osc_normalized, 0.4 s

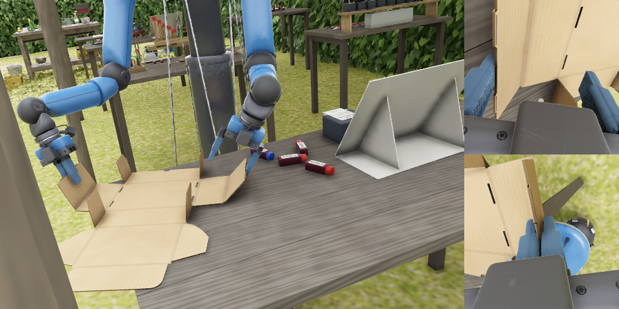R 506 -302 65, 15 39 -91, 6 -92 -38, 6. L 471 143 84, 3 -51 -86, 5 -86 51, 94. Base. Camera 1475 331 536, -91 -16 -39, -13 99 -11

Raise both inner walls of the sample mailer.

[-0.036, 0.168, -0.001, -0.003, 0.006, -0.038, 1.00, 0.042, -0.096, 0.113, 0.075, 0.001, -0.034, -0.99, 0.000, 0.000, 0.000]
